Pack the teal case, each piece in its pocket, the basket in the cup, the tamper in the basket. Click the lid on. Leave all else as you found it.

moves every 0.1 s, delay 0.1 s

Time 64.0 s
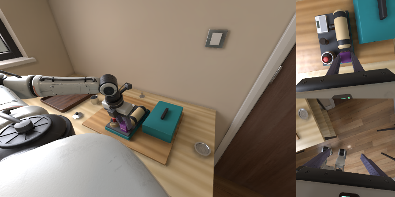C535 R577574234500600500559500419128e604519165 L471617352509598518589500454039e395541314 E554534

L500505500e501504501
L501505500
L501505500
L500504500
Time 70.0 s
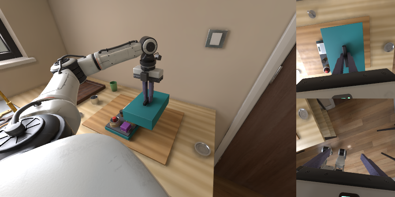C535 R577574234500600500559500419128e604519165 L494591372501600500590499456015e427541343 E554534

L451497504
L455505503
L462514503
L476523502
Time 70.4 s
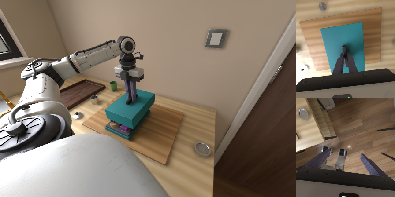C535 R577574234500600500559500419128e604519165 L474593374501600500589499455015e412542334 E554534

L489527501
L497522500500500501500e496503498
L500513500e499503500
L500506500e500501501
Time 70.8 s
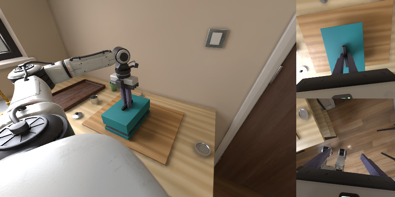C535 R577574234500600500559500419128e604519165 L471602374500600500589500455015e410542332 E554534

Le498500500
hold
hold
hold
L500501500
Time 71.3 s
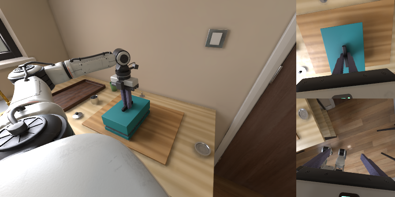C535 R577574234500600500559500419128e604519165 L471603374500600500589500455015e410543331 E554534

L501503499
L501504499
L500504500
L500505500
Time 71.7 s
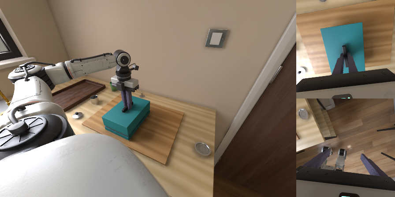C535 R577574234500600500559500419128e604519165 L471605374500600500589500455015e410543332 E554534

L500505500
L500505500
L500505500
L500505500
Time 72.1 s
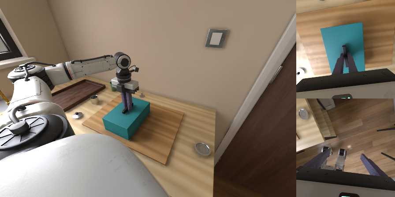C535 R577574234500600500559500419128e604519165 L471607374501600500589500455015e409543331 E554534

L500507500500500500500
L500510500
L500512500
L500515500
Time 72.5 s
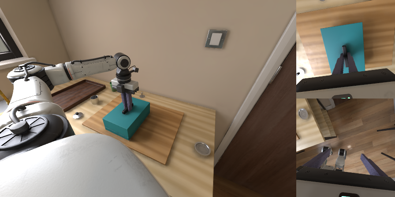C535 R577574234500600500559500419128e604519165 L471607375501600500589500455015e409543332 E554534

L500517500
L500519500
L501501501
hold
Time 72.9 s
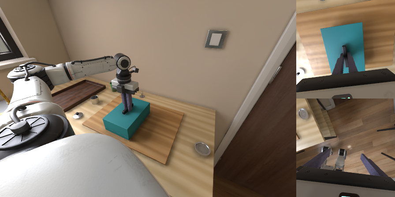C535 R577574234500600500559500419128e604519165 L471607374500600501589500455015e409543331 E554534

L501501501
hold
hold
hold
L501499500
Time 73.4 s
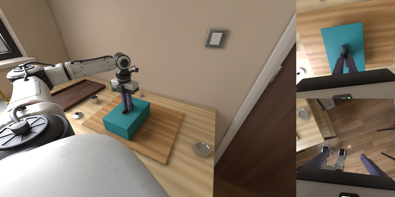C535 R577574234500600500559500419128e604519165 L471607374500600501589500455015e409543331 E554534

L501497500
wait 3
L501498500
L501500500499500500519
hold
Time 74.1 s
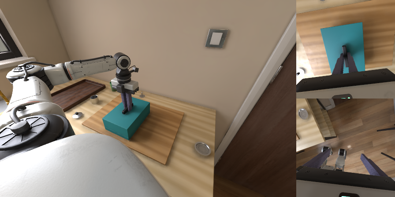C535 R577574234500600500559500419128e604519165 L471607374500600501589500455015e409542331 E554534

hold
hold
hold
hold
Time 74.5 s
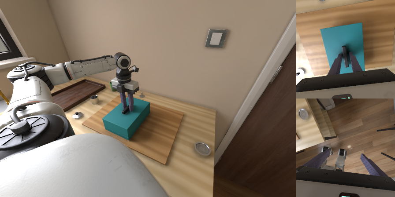C535 R577574234500600500559500419128e604519165 L472607374501600500589500455034e409542331 E554534

L499499500500500500512
L499493500
L499484500500500500530
L499473499
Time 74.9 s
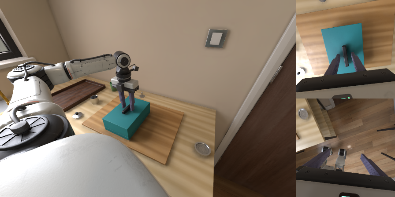C535 R577574234500600500559500419128e604519165 L471603374501600500589499455068e409542331 E554534

L500465499500500500534
L500463500
L500467500499500501512
L500476500
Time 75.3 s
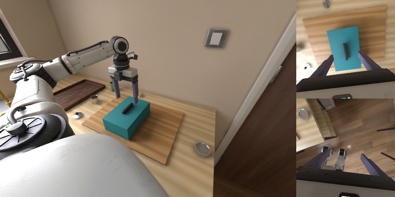C535 R577574234500600500559500419128e604519165 L471587374501600500589499455110e412542333 E554534

L500486500500500500500
L500494500
hold
hold
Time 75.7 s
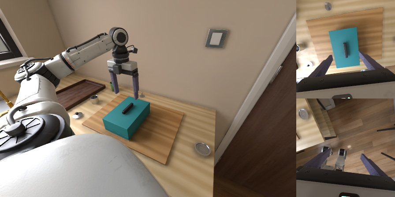C535 R577574234500600500559500419128e604519165 L471584374501600500589499455110e412542334 E554534

hold
hold
hold
hold
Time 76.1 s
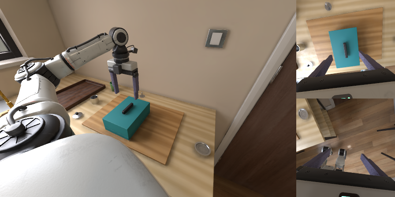C535 R577574234500600500559500419128e604519165 L471584374501600500589499455110e412542334 E554534

hold
hold
